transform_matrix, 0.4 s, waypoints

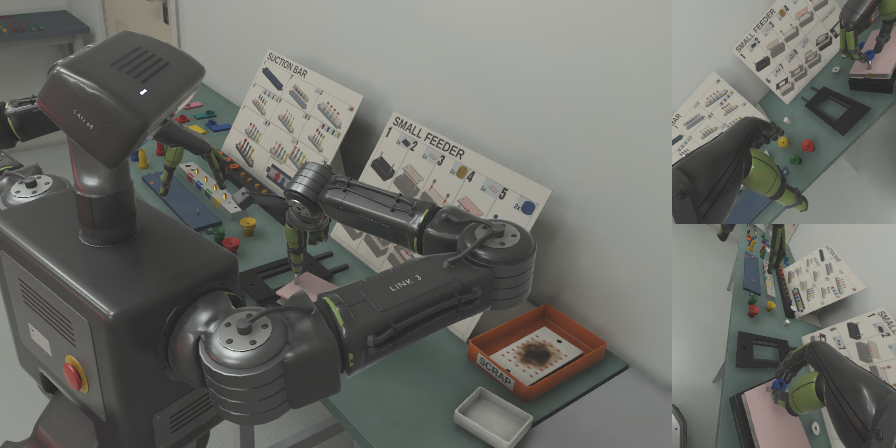R 384 50 924, 0 1 -100, 70 71 1, 13, tips 16 32 124, 24 60 125, 6 61 125, -10 43 56, -22 41 51. L 380 329 966, 0 0 -100, -90 43 0, 96, tips 15 9 124, 21 -103 125, 4 -102 125, -12 -103 122, -28 -102 104. Base. Camera -315 -624 1563, 66 56 -50, 67 -74 5
right matrix: -0.713 0.701 0.004 0.384 0.701 0.713 0.010 0.050 0.005 0.010 -1.000 0.924; gripper: 0.013; thumb: 0.016 0.032 0.124; index: 0.024 0.060 0.125; middle: 0.006 0.061 0.125; ring: -0.010 0.043 0.056; little: -0.022 0.041 0.051
left matrix: -0.428 -0.904 -0.001 0.380 -0.904 0.428 0.003 0.329 -0.002 0.002 -1.000 0.966; gripper: 0.096; thumb: 0.015 0.009 0.124; index: 0.021 -0.103 0.125; middle: 0.004 -0.102 0.125; ring: -0.012 -0.103 0.122; little: -0.028 -0.102 0.104
base: 0.000 0.000 0.000

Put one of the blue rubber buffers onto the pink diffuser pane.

right matrix: -0.713 0.701 0.004 0.383 0.701 0.713 0.010 0.051 0.004 0.010 -1.000 0.914; gripper: 0.000; thumb: 0.016 0.041 0.122; index: 0.023 0.057 0.124; middle: 0.006 0.056 0.123; little: -0.021 0.041 0.052
left little: -0.028 -0.103 0.104
